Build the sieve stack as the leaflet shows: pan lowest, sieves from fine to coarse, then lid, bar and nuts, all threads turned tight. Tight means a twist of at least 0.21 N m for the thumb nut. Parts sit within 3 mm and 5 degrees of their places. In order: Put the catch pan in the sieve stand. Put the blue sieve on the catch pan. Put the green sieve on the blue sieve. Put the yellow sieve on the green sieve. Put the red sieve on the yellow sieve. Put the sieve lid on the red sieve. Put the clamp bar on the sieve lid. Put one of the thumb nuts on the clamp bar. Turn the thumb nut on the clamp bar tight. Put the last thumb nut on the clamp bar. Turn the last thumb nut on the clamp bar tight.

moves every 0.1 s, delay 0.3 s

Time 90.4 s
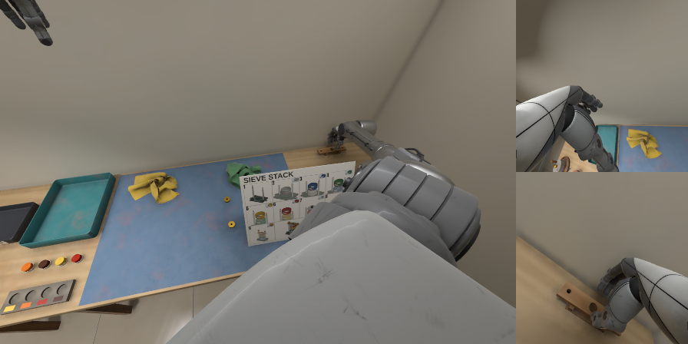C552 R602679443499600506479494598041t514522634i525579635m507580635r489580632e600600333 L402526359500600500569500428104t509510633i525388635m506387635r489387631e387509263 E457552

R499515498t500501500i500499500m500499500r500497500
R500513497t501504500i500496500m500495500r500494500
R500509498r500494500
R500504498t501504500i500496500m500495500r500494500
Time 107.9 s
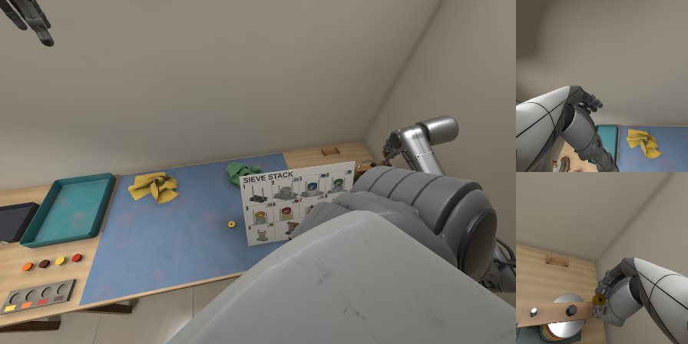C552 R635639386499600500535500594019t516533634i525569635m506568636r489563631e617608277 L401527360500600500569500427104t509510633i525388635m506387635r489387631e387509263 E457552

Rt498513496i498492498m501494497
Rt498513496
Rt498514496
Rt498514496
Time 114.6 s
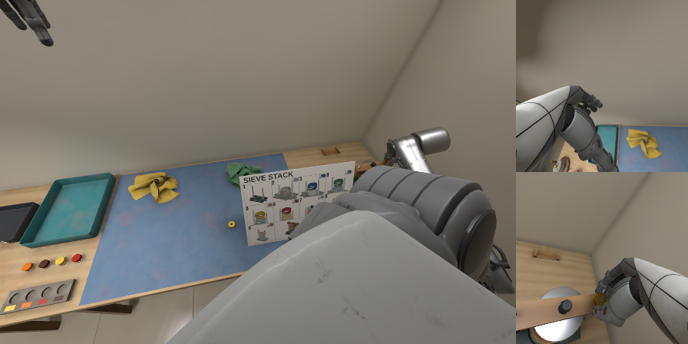C552 R637648386499600501561500579020t516533634i525569636m506570635r489565631e609618281 L401527360500600500569500428104t509510633i525388635m506387635r489387631e387509263 E457552

R500497498499547499500t500501500i500501500m500501500r500501500
R500497498499533499500t500500499
R500498498499517499500t500500499i500501500m500501500r500502500
Rt500500499i500501500m500502500r500502500
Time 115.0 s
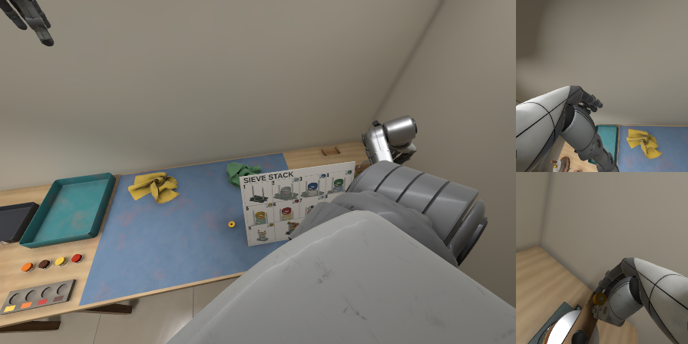C552 R637648386499600501597501522020t516533634i525569636m506570635r489565631e597625296 L402527359500600500569500427104t509510633i525388635m506387635r489387631e387509263 E457552

Rt500499500i500501500r500502500
Rt500498501i500503500m500503500r500504500
R500499499500497500500t500497501m500501500r500503500
R500499500500492500500t500498500r500503500
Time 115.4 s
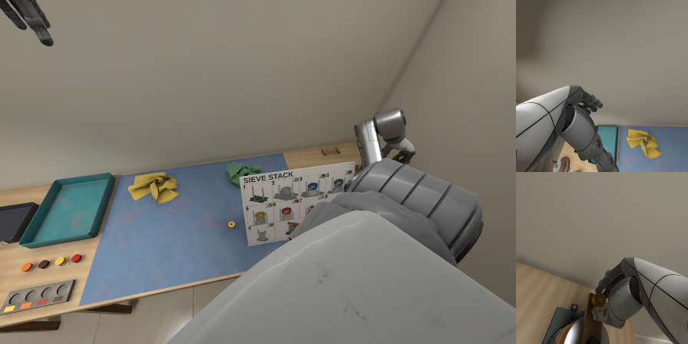C552 R637648386500600501600500492025t515531634i525572636m506572635r489567631e592626306 L402526359500600500569500427104t509510633i525388635m506387635r489387631e387509263 E457552

R500499500500481500500r500505500e513497483
R500499499500466500500
R500498498500456501500m500501500
R500498497500452501500e531486455
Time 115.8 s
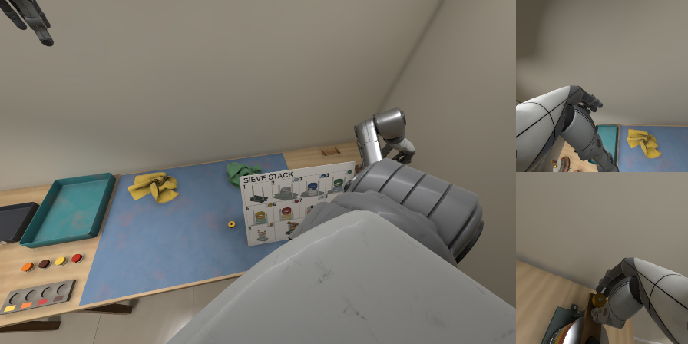C552 R637648387500600500600500500029t515528634i525574636m506573635r489571631e594625302 L402527359500600500569500428104t509510633i525388635m506387635r489387631e387509263 E457552

R500498498501451501500t500503500i500494499m500497500r500496500
R500498498501450501500t501504500i500493499m500496500r500495500
R501497499502454501500m500496500r500495500
R501497499502460501500t501503500i499500500m500496500r500497500
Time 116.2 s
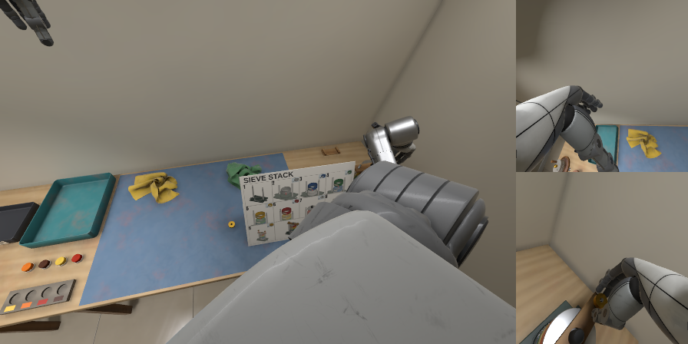C552 R637648387500600499582501557030t515528634i525574636m506574635r489575631e606620286 L402526359500600500569500428104t509510633i525388635m506387635r489387631e387509263 E457552

R500498498502480501500t500505499i499498500m500499500r500495500
R500498498501509501500t501511497i499494498m500499499
R500498499501534501500t501517495i499491497m500497498
R500498500500549500500t501515495
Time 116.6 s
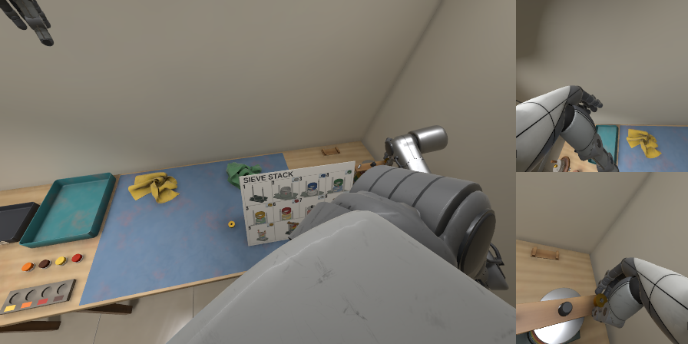C552 R637648387501600499535501594023t515530634i525569635m506569635r489569631e616610276 L401526360500600500569500427104t509510633i525388635m506387635r489387631e387509263 E457552

R500498500500555499500t501515496i499490498m500495499r500499500
R500498499500557499500t501515496e464522552
R500498499500554499500t500508498i499495499m500498499
R500498499499548499500t500500499i499500500m500500499r500501500
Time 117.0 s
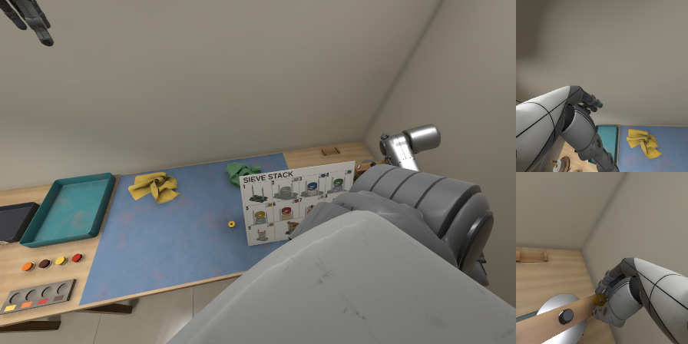C552 R637648387499600500568501573020t516533634i525568635m506570635r489565631e608618283 L401526360500600500569500428104t509510633i525388635m506387635r489387631e387509263 E457552

Rt500499500i499501500m500501500
R500498498499494499500i500501499m500501500r500502500
R500498498499466499500t500499500i500501499m500501500r500502500e523494467
R501498497500451500500i500501500m500501500r500502500
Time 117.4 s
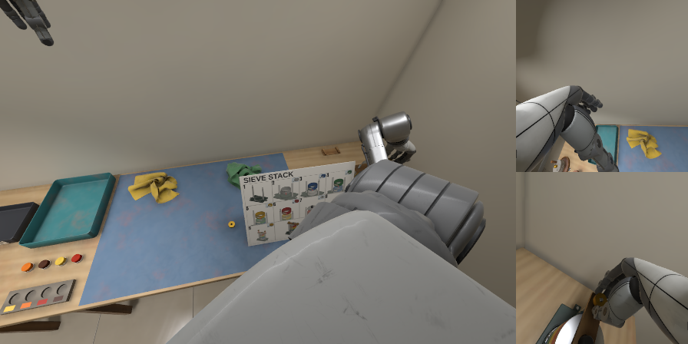C552 R637648387499600501600501502022t515531633i525569636m506570635r489565631e593625304 L402526359500600500569500427104t509510633i525388635m506387635r489387631e387509263 E457552

R501498497500445501500t500505500i500496500m500498500r500499500
R500498498501443501500t501512497i499492498m500496499e538472453
R500498499501446500500t501517495i499490497m500495498
R500498499502453501500t501516495
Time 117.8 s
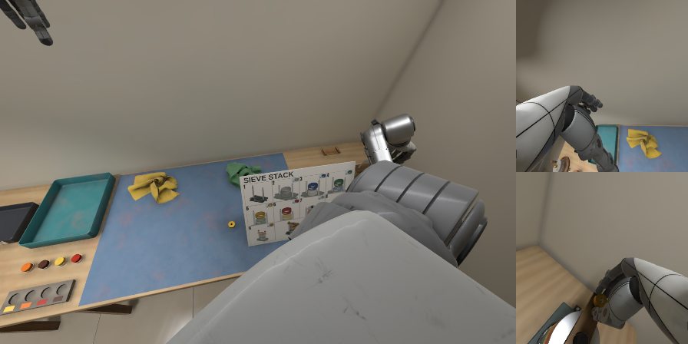C552 R637648387500600499592500539025t515530634i525570635m506572635r489567631e601623292 L402526359500600500569500427104t509510633i525388635m506387635r489387631e387509263 E457552

Rt501516496i499491498m500496499r500499500
R500497499502506501500t501516495
R500498500501533500500t501516495
R500499500500549500500t501515496
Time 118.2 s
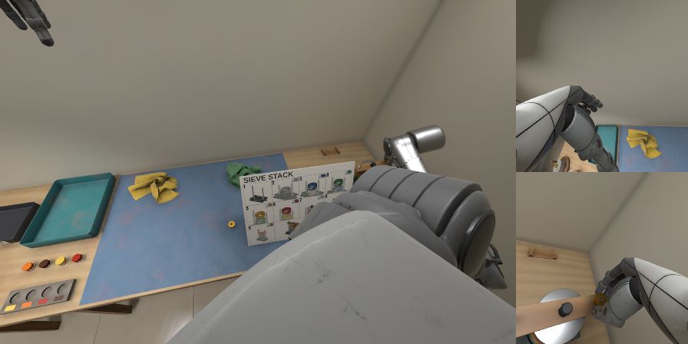C552 R637648387501600499536501593020t516533634i525568635m506570634r489565631e617609277 L401527360500600500569500428104t509510633i525388635m506387635r489387631e387509263 E457552

R500498500500556500500t501514496
R500498500500558499500t501514496m500497499
R500498499500554499500t500507498i499496498m500498499
R500498499499548499500t500501500i500501500m500499500e472506551
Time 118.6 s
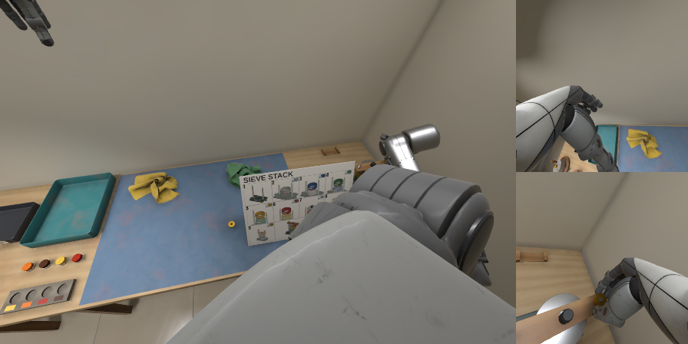C552 R637648387499600500575501566020t516533634i525568636m506570635r489565631e605621287 L401527360500600500569500428104t509510633i525388635m506387635r489387631e387509263 E457552

R500498499499526499500t500499500m500501500r500501500
R500498499499494499500
R500498497499466500500t500499500i500501500m500501500r500502500
R501498497500451500500t500499500m500501500r500502500e531489454
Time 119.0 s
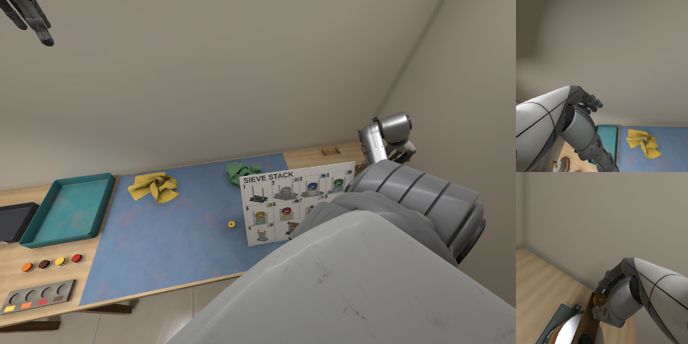C552 R637648387499600501600501502022t515532634i525569636m506570635r489565631e594625303 L402527359500600500569500427104t509510633i525388635m506387635r489387631e387509263 E457552

R501498497501445500500t500503500i499497499m500499500r500501500
R500498498501443500500t501510498i499493498m500497499r500498500
R500498499501446501500t501516496i499490498m500495499
R500498499501453501500t501517495i499489497
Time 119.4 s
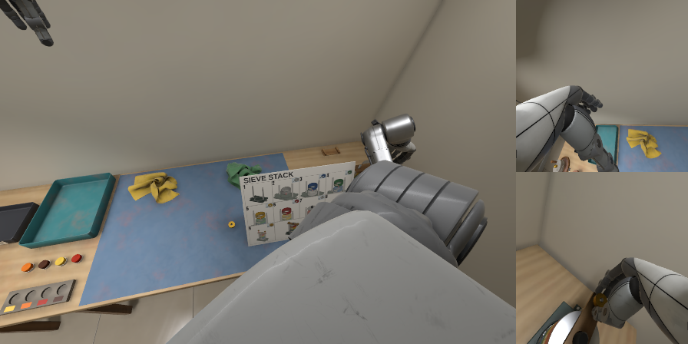C552 R637648387500600499592500539025t515530634i525570636m506572635r489566631e601623292 L402526359500600500569500427104t509510633i525388635m506387635r489387631e387509263 E457552

Rt501517495m500496499
R500498499502506501500t501516495r500499500
R500498500502534501500t501516495
R500498500501549500500t501513497i498492498m500497499
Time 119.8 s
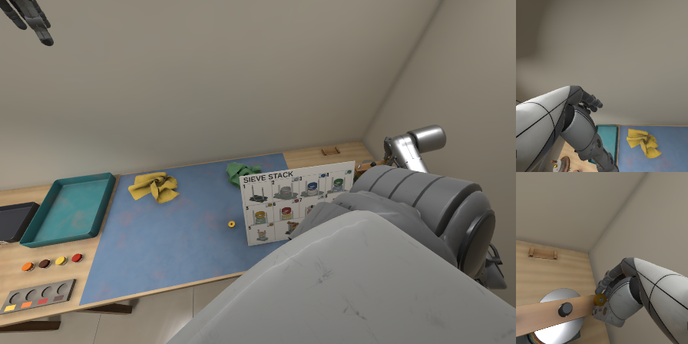C552 R637648387501600498541501591020t516532634i525568635m506570635r489565631e615611278 L401526360500600500569500428104t509510633i525388635m506387635r489387631e387509263 E457552

R500499500500556500500t501514496e464529543
R500499500500558500500t501514497
R500498499499554499500t500507498i500496498m500499499
R500498499499547499500t500500499i501500500m500499500
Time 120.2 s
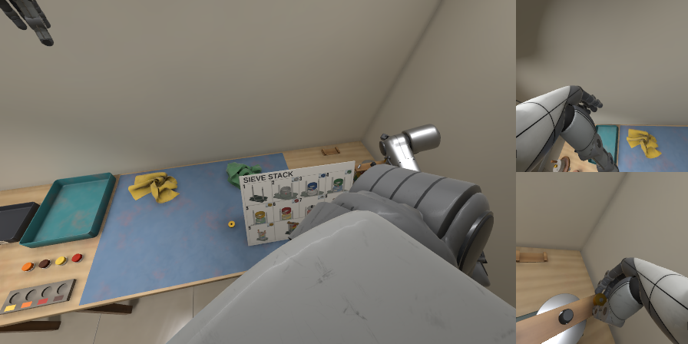C552 R637648387499600500575500566020t516532634i525568636m506570635r489564631e605621287 L401526360500600500569500428104t509510633i525388635m506387635r489387631e387509263 E457552

Rt500499500m500501500r500501500
R500498498499494499500i500501500e506497496
R500498497499467499500t500499500m500501500r500502500
R501498497500451500500i499502500m500501500r500502500
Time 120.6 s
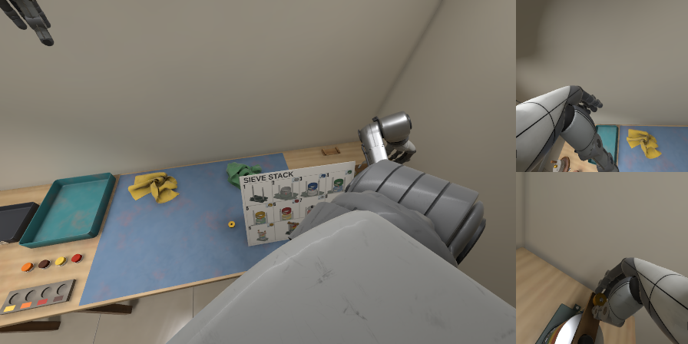C552 R637648387499600501600501508021t515532634i526569635m506570635r489564631e595625301 L402526359500600500569500427104t509510633i525388635m506387635r489387631e387509263 E457552

R500498498500445501500t500504500i499497500m500499500e536480451
R500498498501443501500t501511498i499493498m500497499r500502500
R500499499501446501500t501516496i499490497m500495499r500499500
R500499499502453501500t501517495i499490497m500495498r500498500
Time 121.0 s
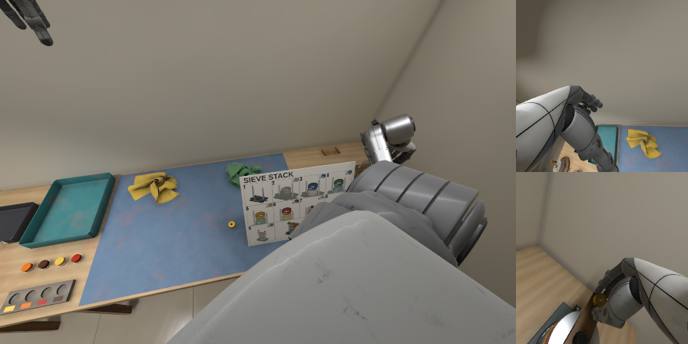C552 R637648387500600499588500548025t515530634i525570636m506572635r489566631e605621288 L402526359500600500569500427104t509510633i525388635m506387635r489387631e387509263 E457552

R500498499t501516495r500497500
R501498499502506501500t501516496m500496499
R500498500501534501500t501515496
R500499500500549500500t501515496i498492498m500497499
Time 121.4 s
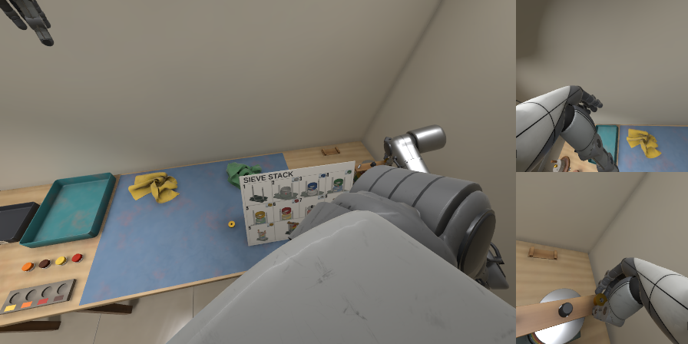C552 R636648387501600499541501591020t516532634i525568635m506570635r489566631e616611278 L401526360500600500569500428104t509510633i525388635m506387635r489387631e387509263 E457552

R500499500500556499500t501513496
R500499499500558499500t501512497i498493498
R500498499500554499500t500506499i499496499m500499500e467514554
R500498499499547499500t500499500i501500500m500499500
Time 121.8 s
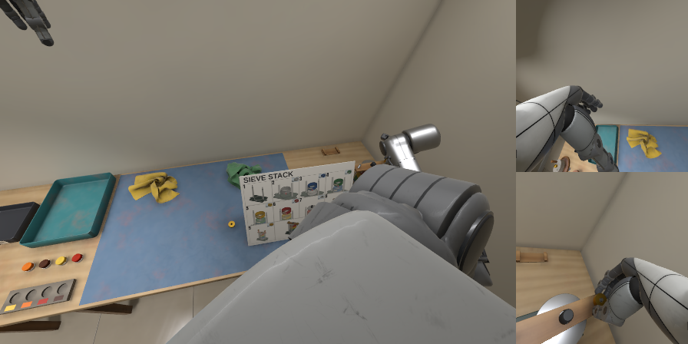C552 R637648387499600500575501566020t516533634i525568635m506570635r489564631e605620287 L401527360500600500569500428104t509510633i525388635m506387635r489387631e387509263 E457552

R500498498499535499500m500501500r500501500
R500498498499518499500i500501500
Rt500499500m500501500r500502500
R500498498i500501500m500501500r500502500
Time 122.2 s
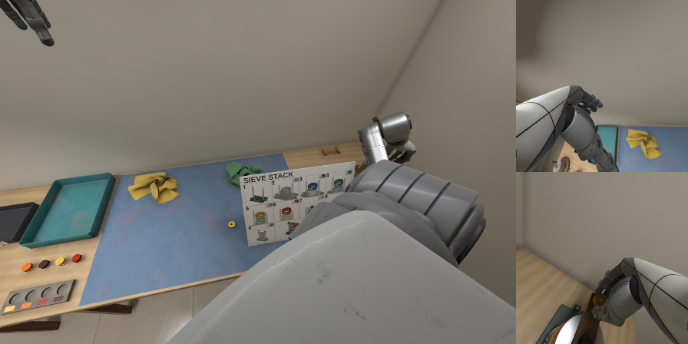C552 R637648387499600501600500501022t515531634i526569636m506570635r489564631e594625304 L402527359500600500569500427104t509510633i525388635m506387635r489387631e387509263 E457552

Rt499497500i500504500m500503500r500504500
Ri500504499m500502500
hold
R500499499500496501500r500504500
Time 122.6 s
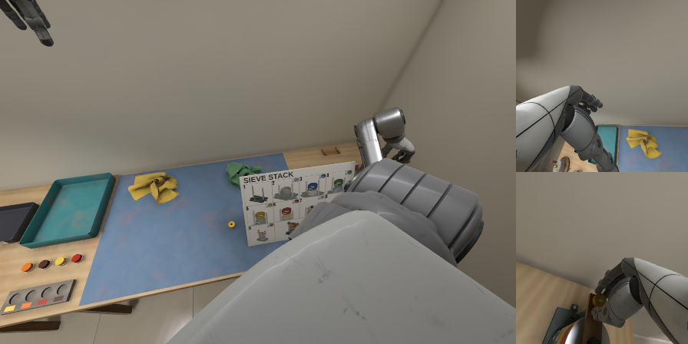C552 R637648387500600500600500492025t515530634i526571636m506572635r489566631e593625306 L402526359500600500569500427104t509510633i525388635m506387635r489387631e387509263 E457552

R500499499500490501500i499500500r500506500
R500499498500476500500
R500499498500462500500e524494462
R500499497501454500500
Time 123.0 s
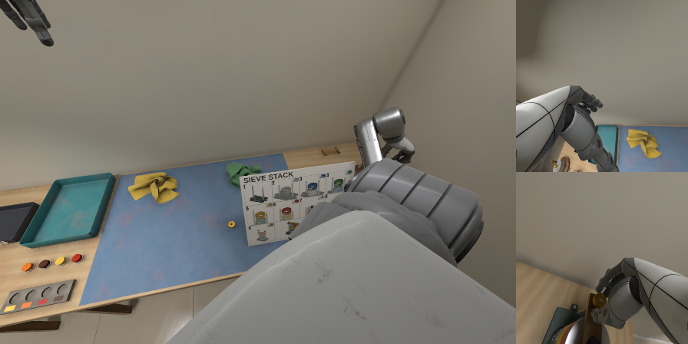C552 R637648387500600500600500496030t515528634i526574635m506573635r489571631e594625304 L402527359500600500569500428104t509510633i525388635m506387635r489387631e387509263 E457552

R500499497501452501500t500502500m500499500r500499500
R500499498501451501500t501506500i500497500m500496500r500495500e533478459
R500498499501451501500m500495500r500495500
R500498498501455501500t500501500i500496500m500495500r500495500
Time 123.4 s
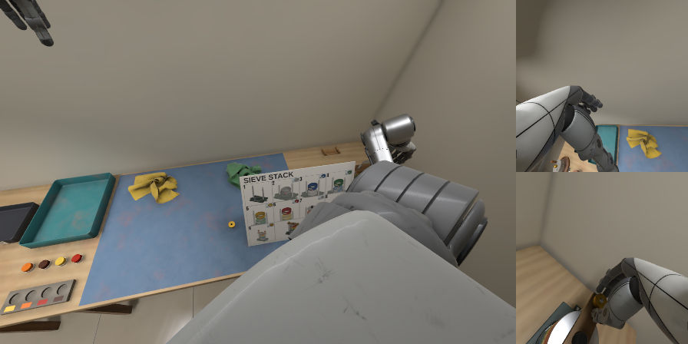C552 R637648387500600499588500547030t515528634i525574635m506573635r489575631e604621288 L402526359500600500569500427104t509510633i525388635m506387635r489387631e387509263 E457552

R500498498502463501500i500496501m501500500
R500498499502488501500t500503499i500501500m500499499r500498500
R500498499501518501500t501510498i500499499m500498499r500497500
R499499499501540501500t502516496i499495498m500495499
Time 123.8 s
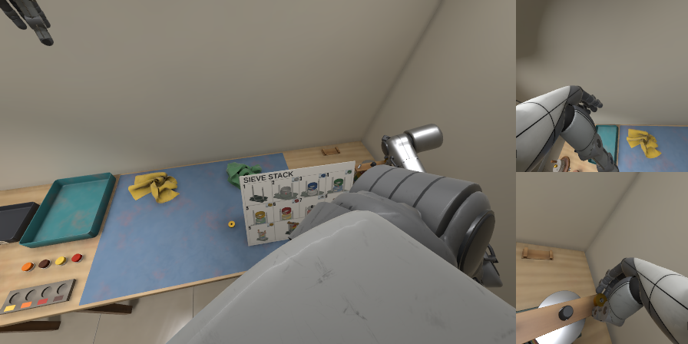C552 R637648387501600498542501591023t515530635i525570635m506569636r489569631e617609277 L401526360500600500569500427104t509510633i525388635m506387635r489387631e387509263 E457552

R499499500501551500500t502519495i499492498m500495499
R499499500500557500500t501517495i499493498m500495498
R499499500499558499500t501514496m500495498r500499500
R499499500499552499500t500506498i500498499m500498499e469511554
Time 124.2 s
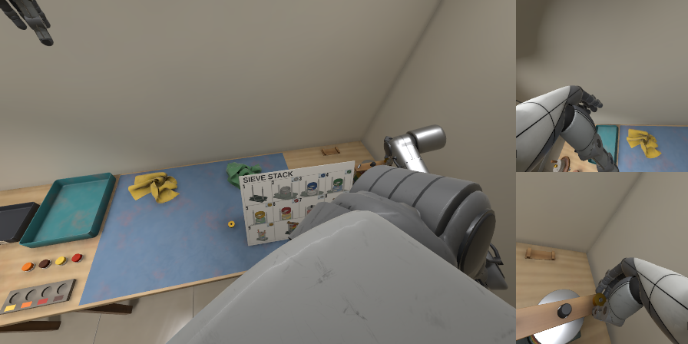C552 R637648387499600500565500576020t516533634i525570635m507569635r489566631e608618283 L401526360500600500569500428104t509510633i525388635m506387635r489387631e387509264 E457552

R500498500499544499500t500499500i500501500m500500501r500501500
R500498499499516499500m500501500
R500499499499485499500t500499500i500501500m500501500r500502500
R500499498500460500500i500501500m500501499r500502500
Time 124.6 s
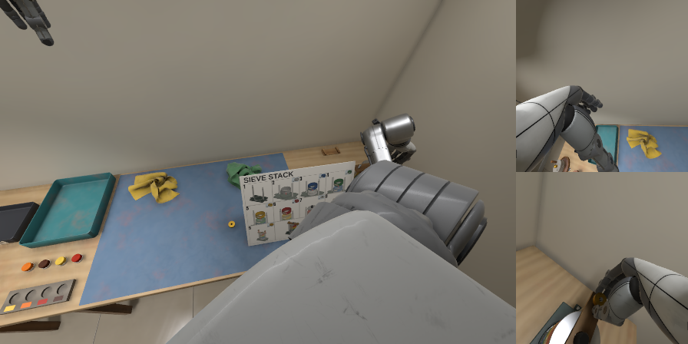C552 R637648387499600501599501511021t516532634i525570635m506569635r489565631e595624302 L402527360500600500569500427104t509510633i525388635m506387635r489387631e388509263 E457552

R500498497500449500500t500501500m500499500e533486451
R500498497501444500500i500497501m500499500
R500499498501443501500
R500499499501448501500t500503499i500501500m500499499
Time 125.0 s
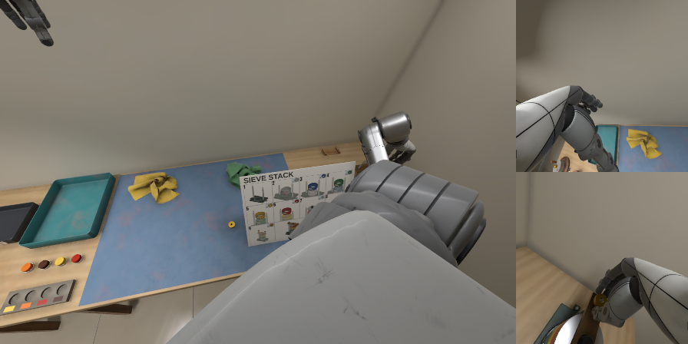C552 R637648387500600499593500536025t515530634i525571635m506572635r489567631e603622291 L402527359500600500569500427104t509510633i525388635m506387635r489387631e387509262 E457552

R500498499501457501500t501509498i499498499m500497499r500498500
R500497499502484501500t501515496i499495498m500496499
R501498499502515501500t502518495i499493498m500495499
R500498499501540501500t501517495m500495498
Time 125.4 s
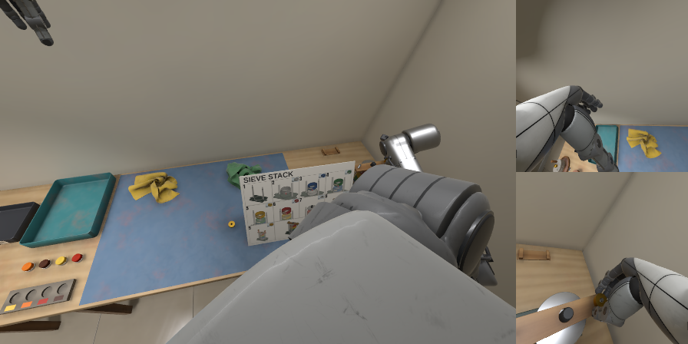C552 R636648387501600498544501590023t515531634i525570635m506570635r489568631e617609277 L401526360500600500569500428104t509510633i525388635m506387635r489387631e387509263 E457552

R500498500500552501500t501516495r500499500
R500498500500557500500t501515496
R500498499500558499500t501512497i499495499e464521553
R500498499499553499500t500505499i500498500m500498500
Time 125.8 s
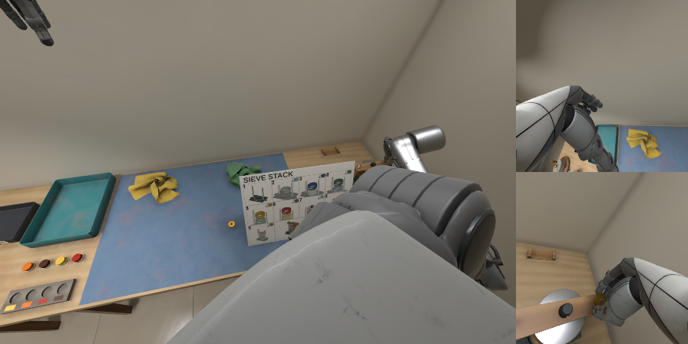C552 R636648387499600500565501576020t516533634i525569635m506570636r489566631e608618283 L401526360500600500569500428104t509510633i525388635m506387635r489387631e387509263 E457552

R500498499499544499500t500500499i500500499m500500501r500501500
R500498498499517499500t500500499i500501500m500501500r500502500
R500498498499485499500t500500499r500502500
R501498497500460499500t500499500i500501500m500501499r500502500e526492462
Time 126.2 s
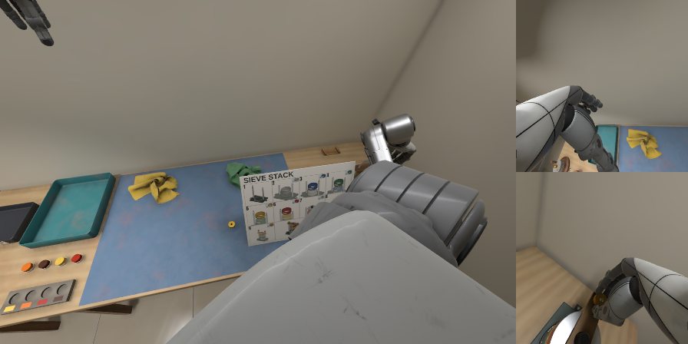C552 R637648387499600501599501511021t516532634i525569635m507571636r489565631e595625302 L402527359500600500569500427104t509510633i525388635m506387635r489387631e387509263 E457552

R501498497500449500500i500499500m500499499
R500499497500444501500
R500499499501443501500t500506499i500497500m500498500r500498500e538469456
R500499499502448501500t501512497i499494498m500497499
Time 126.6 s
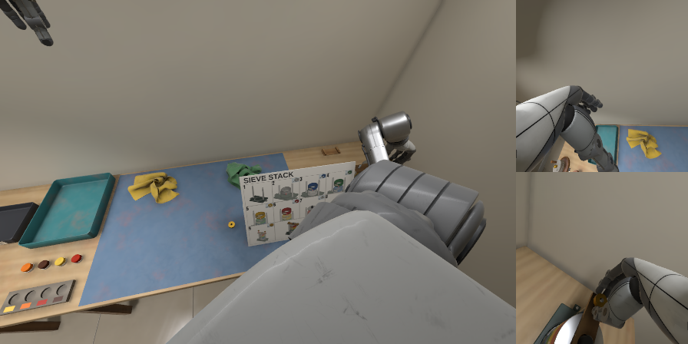C552 R637648387500600499593500536025t515530634i525571635m506572635r489567631e603622290 L402526359500600500569500427104t509510633i525388635m506387635r489387631e387509262 E457552

R500498499502457501500t501517495i499491497m500495498
R500497499502485501500t501516496i499493498
R501497499501516501500t501516496m500496499
R500498500501540501500t501515496i499493498
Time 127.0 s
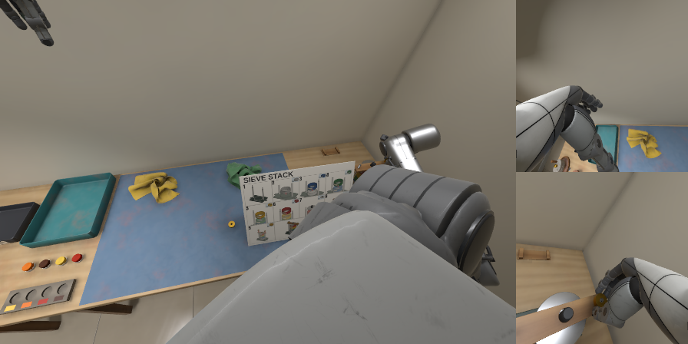C552 R636648387501600499544501590021t516532634i525568635m506570635r489566631e617609277 L401527360500600500569500428104t509510633i525388635m506387635r489387631e387510263 E457552

R500498500501551500500t501515496
R500498500500557500500t501515496
R501498499500558499500t501513496i499494498
R501498499499553499500t500505498i499497499m500498499e468513554
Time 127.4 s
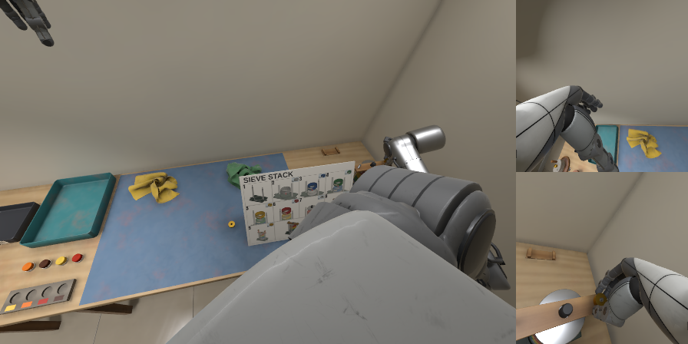C552 R636648387499600500565501576020t516533634i525569635m507570635r489566631e609618283 L401527360500600500569500428104t509510633i525388635m506387635r489387631e387510263 E457552

R500498499499544499500t500499500i500501500m500501500
R500498498499517499500r500501500
R500498498499485499500i500501500m500501500r500502500
R500498497500461500500t500499500i500501500m500501500r500502500e525492462
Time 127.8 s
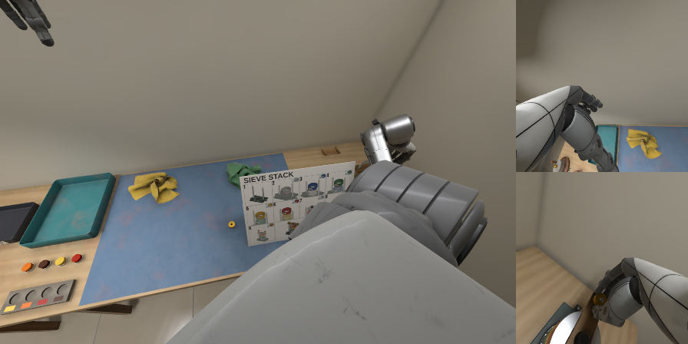C552 R637648387499600501599501511021t516532634i525569635m507570635r489566631e596624302 L402527359500600500569500428104t509510633i525388635m506387635r489387631e387509263 E457552

R500498497500449500500m500499500
R501499497501444500500i500497500m500495500
R500499498501443501500t500506499i499498500m500499500
R500498499501449501500t501512497i499495499m500499499r500499500
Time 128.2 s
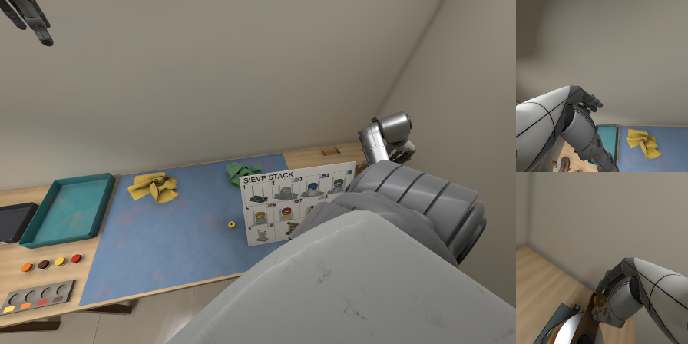C552 R637648387500600499596500527024t515531634i525570635m507572635r489567631e600623295 L402527359500600500569500427104t509510633i525388635m506387635r489387631e387509262 E457552

R499498499502457501500t502518495i499492497m500497498
R500498500502484502500t501516495
R500498500501516502500t501516496i499492498m500496499r500499500
R499498500501540501500t501515496
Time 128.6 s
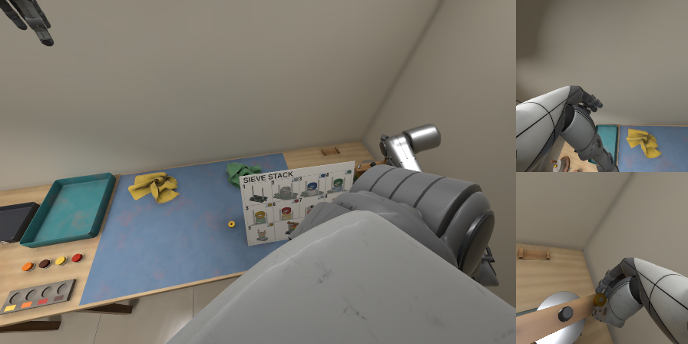C552 R637648387501600498544501590022t516532634i525570635m506570635r489567631e617609277 L401526360500600500569500428104t509510633i525388635m507387635r489387631e387509263 E457552

R499498501501552500500t501515496
R499498501500557499500t501515495e464529546
R500498500500558499500t501514497m500496499r500499500
R500498500499553499500t500506498i500497499m500498499
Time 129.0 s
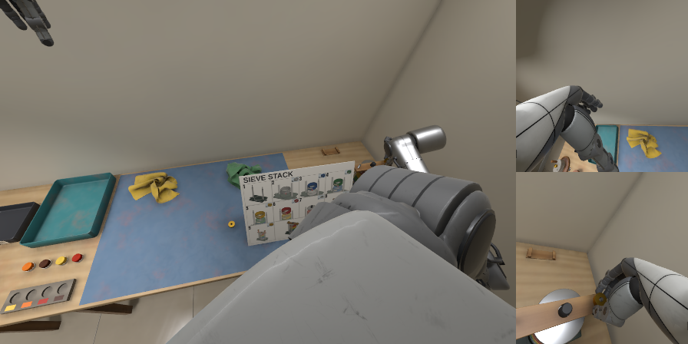C552 R637648387499600500565501576020t516533634i525569635m506570635r489566631e608618283 L401527360500600500569500428104t509510633i525388635m506387635r489387631e387510263 E457552

R500498499499545499500t500500499i500501500m500501500r500501500
R499498499499529499500t500500499
R499498499499513499500t500499500i500501500m500501500r500502500
Ri500501500m500501500r500502500
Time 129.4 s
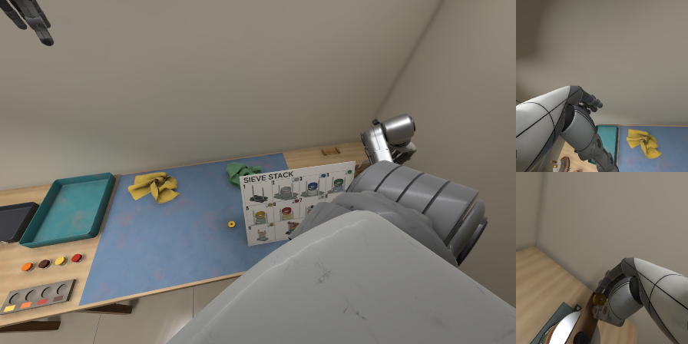C552 R637648387499600500599501511021t516532634i525569635m507570635r489565631e596624302 L402526360500600500569500427104t509510633i525388635m506387635r489387631e388509263 E457552

R500498498500501500500t500498500i500503500m500503500r500503500
hold
R500499499500496500500t500498500m500501500r500502500
R500499499500490500500r500505500e508498490
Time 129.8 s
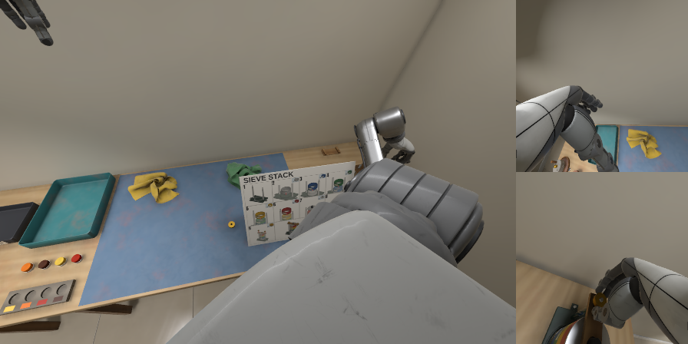C552 R637648387500600500600500493025t515531634i525571635m507572635r489568631e593624306 L402526359500600500569500427104t509510633i525388635m506387635r489387631e387509263 E457552

R500499498500477500500t500498500
R501499498501463500500
R501498497501454500500e529489455
R500498497501451501500t500500501
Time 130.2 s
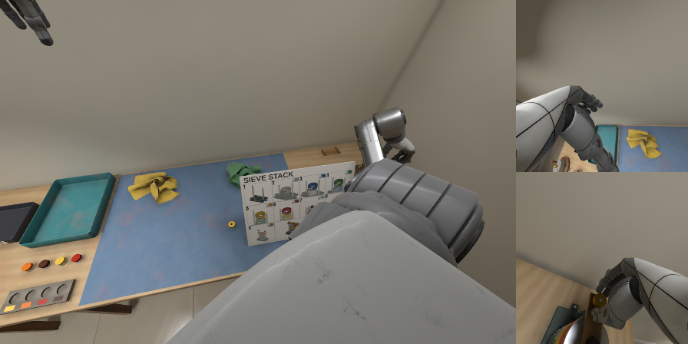C552 R637648387500600500600500499028t515529634i525574635m507574635r489571631e595624304 L402526359500600500569500428104t509510633i525388635m506387635r489387631e387509263 E457552

R500498498501451501500
R500498499501451501500i500499500r500499500
R500498499501451501500t501503500i500496500m500496500r500495500
R500498498501451501500t501506500i500495500r500495500
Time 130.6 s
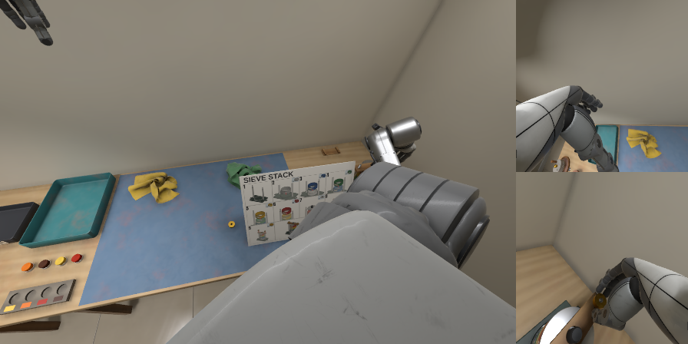C552 R637648387500600499579500562030t515527634i525574635m507574635r489574631e609618284 L402526359500600500569500428104t509510633i525388635m506387635r489387631e387509263 E457552

R501498498502456502500i500495500m500495500r500495500
R501497498502464502500t500504499i499499500m500501500r500496500
R501497499502488501500t501510497i499497499m500499499
R500498499501517501500t501514495i499494497m500497498
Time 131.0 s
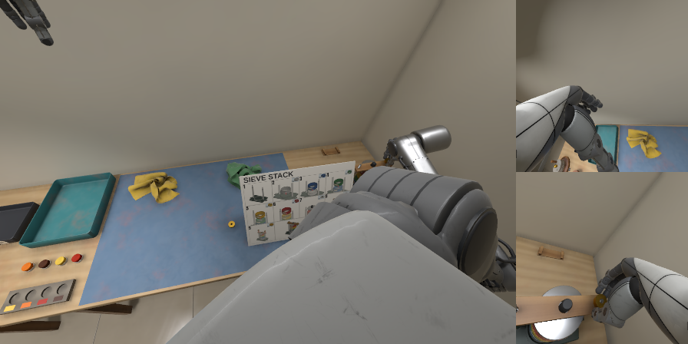C552 R636648387501600498522501598023t515530635i525569635m507570635r489570632e622602275 L401526360500600500569500427104t509510633i525388635m506387635r489387631e387509263 E457552

R499499499500539501500t501514496m500497499
R499498500500550500500t501514496i499492498
R499498500501554499500t501515496i499491498m500496499
R500498500501555499500t501515496r500499500
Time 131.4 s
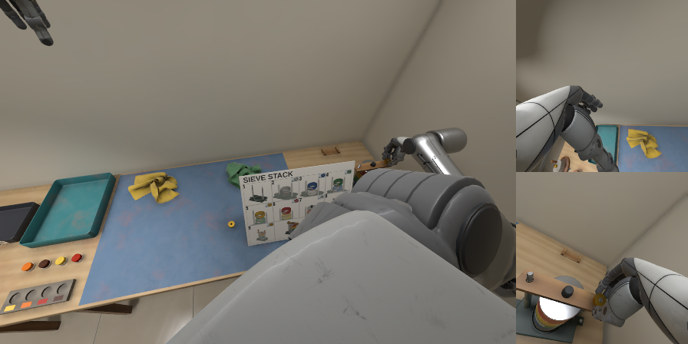C552 R636648387500600499518501598020t516533634i525569635m507570635r489567632e620604275 L401526360500600500569500428104t509510633i525388635m506387635r489387631e387509263 E457552

R500498500500556499500t501515496m500495499r500498500
R500498500499556499500t501513497i499492498m500496499
R500498500499551499500t500506498i499497499m500499499r500501500
R499498499499542499500t500501500i500501500m500501500e475505547
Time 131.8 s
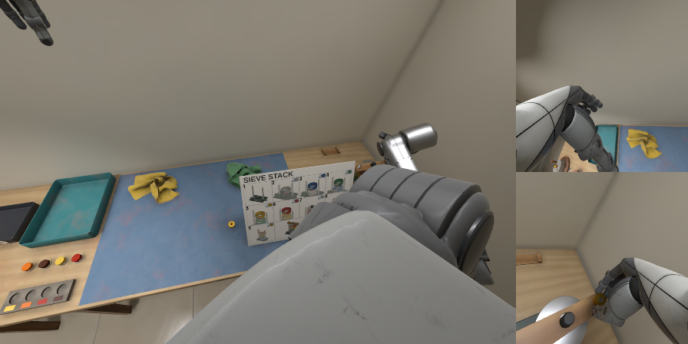C552 R637648387499600501580500560020t516533634i525569635m507570635r489566632e606620287 L401526360500600500569500428104t509510633i525388635m506387635r489387631e387509263 E457552

R499498499499516499500t500500499m500501500r500502500
R500498499499486499500i500501500m500501500r500502500
R501498497500462500500t500499500i500501500m500501500r500502500
R501498497500450500500t500498500i500503500m500502500r500503500e532485453
